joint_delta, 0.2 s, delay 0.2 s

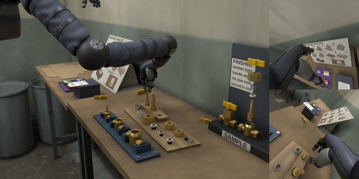R joints -10 50 21 82 90 -83 -80, 389 -493 101, 3 5 -100, 52 85 6, 11, tips 15 29 124, 15 65 126, 6 44 74, -10 40 66, -22 39 59. L joints 93 0 -73 79 53 -98 71, 580 -93 428, 0 0 -100, -100 0 0, 96, tips 15 12 123, 21 -106 124, 4 -106 125, -13 -107 122, -28 -104 102. Torso joints 853. Base. Camera -624 -1000 448, 83 47 -30, 48 -88 -3

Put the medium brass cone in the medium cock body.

R506488487480491512480499t500500500i500500500m500500500r500500500l500500500 B500500500
